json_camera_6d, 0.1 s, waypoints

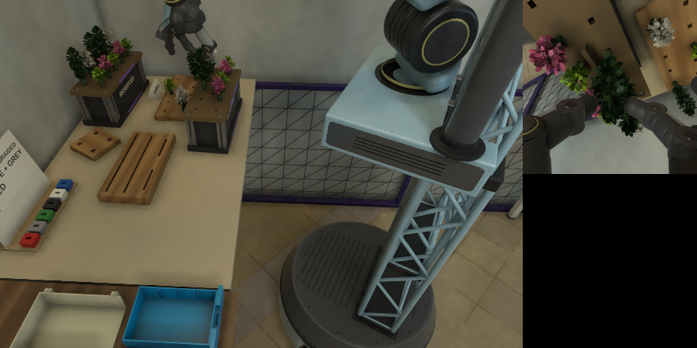R -182 -361 1017, 17 45 88, -81 -44 39, 29, tips 0 -26 175, 30 94 176, 0 26 178, -30 106 172. Base. Camera 1521, 0 -71 -70
{"arm": {"position": [-0.182, -0.361, 1.017], "rotation": [-0.563, 0.775, -0.289, -0.808, -0.443, 0.387], "gripper": 0.029, "thumb": [0.000, -0.026, 0.175], "index": [0.030, 0.094, 0.176], "middle": [0.000, 0.026, 0.178], "ring": [-0.030, 0.106, 0.172]}, "base": [0.000, 0.000, 0.000]}

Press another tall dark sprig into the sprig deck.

{"arm": {"position": [-0.183, -0.351, 1.027], "rotation": [-0.561, 0.773, -0.296, -0.809, -0.436, 0.394], "gripper": 0.013, "thumb": [0.000, -0.010, 0.170], "index": [0.030, 0.094, 0.176], "middle": [0.000, 0.000, 0.168], "ring": [-0.030, 0.109, 0.170]}, "base": [0.001, 0.000, 0.000]}
